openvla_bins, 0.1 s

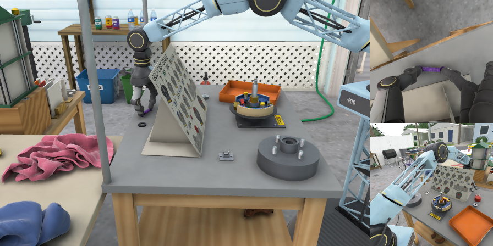R -158 -63 1332, 1 89 45, 46 -40 79, 48, tips 0 -36 176, 30 125 157, 0 35 178, -30 125 157. Base. Camera 555, -1 -90 -44

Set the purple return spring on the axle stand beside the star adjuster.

128 128 128 127 128 128 49 128 131 127 128 126 130 128 124 127 128 124 131 128 128 128
